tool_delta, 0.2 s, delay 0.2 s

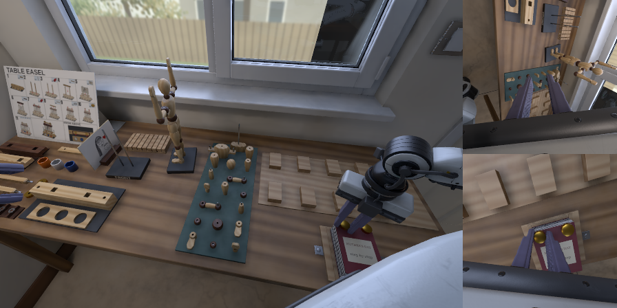R 306 502 238, -1 100 0, 83 0 -56, 24. L -313 219 163, 25 77 59, -15 -57 81, 30. Base. Camera 569, 0 70 71, 100 0 0

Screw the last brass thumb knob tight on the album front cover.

R500500500501501609510 L500500500 B500500500
